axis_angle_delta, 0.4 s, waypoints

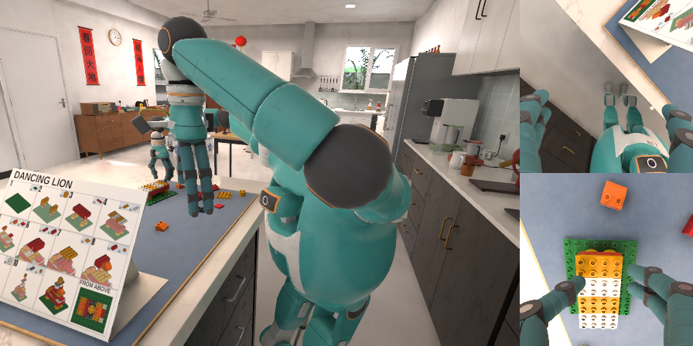R 384 -625 92, 0 1 -100, -64 77 1, 48, tips 0 -33 146, 12 32 147, -12 32 147. L 414 146 322, 0 0 -100, 0 -100 0, 126, tips 0 75 145, 12 -74 147, -12 -74 147. Base. Camera 506 598 502, -43 -85 -31, -90 44 4

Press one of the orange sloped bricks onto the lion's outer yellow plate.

right position: 0.7 4.8 0.1; rotation: -0.02 0.02 1.00 15.4; gripper: 4.4; thumb: 0.0 0.2 0.0; index: 0.0 -0.3 0.0; middle: 0.0 -0.3 0.0
left position: 0.0 0.0 -0.1; rotation: -0.22 0.98 -0.02 0.1
base: 0.0 0.0 0.0
